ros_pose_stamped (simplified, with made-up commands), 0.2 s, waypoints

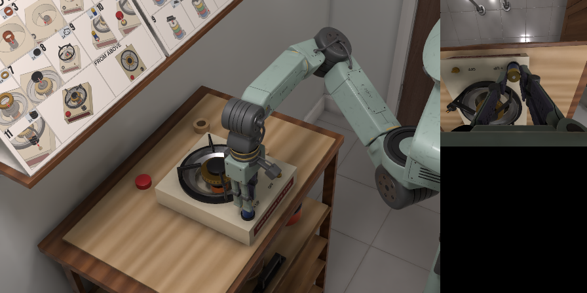R 545 173 142, 0 0 -100, 14 99 0, 24. Base. Camera 118 968 1172, 38 -62 -69, -88 -47 -7
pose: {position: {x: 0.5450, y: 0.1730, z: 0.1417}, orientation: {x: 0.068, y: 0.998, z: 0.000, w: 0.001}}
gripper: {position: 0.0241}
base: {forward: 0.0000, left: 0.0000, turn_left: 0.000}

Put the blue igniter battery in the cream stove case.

pose: {position: {x: 0.5450, y: 0.1730, z: 0.1287}, orientation: {x: 0.070, y: 0.998, z: 0.000, w: 0.001}}
gripper: {position: 0.0145}
base: {forward: 0.0005, left: 0.0003, turn_left: 0.000}
